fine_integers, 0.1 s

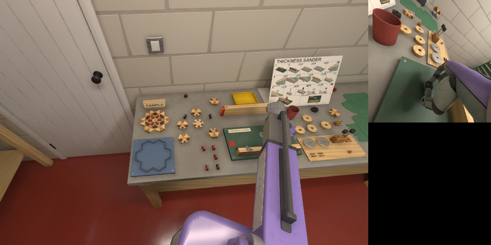R 693 -141 30, 0 1 -100, 4 -100 -1, 1, tips 18 31 104, 18 62 104, 7 33 75, -8 29 68, -17 31 60. Base. Camera 25 196 831, 57 20 -80, 33 -94 0
69289,-14126,3001,-31311,-635,58,112,1791,3146,10379,1844,6237,10359,659,3279,7509,-826,2936,6850,-1673,3075,5997,0,0,0

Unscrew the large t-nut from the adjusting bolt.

69365,-14201,2764,-30307,-8122,7,0,1751,3289,10181,1935,5728,10187,654,3274,7492,-847,2951,6691,-1611,3081,6068,-1,0,1
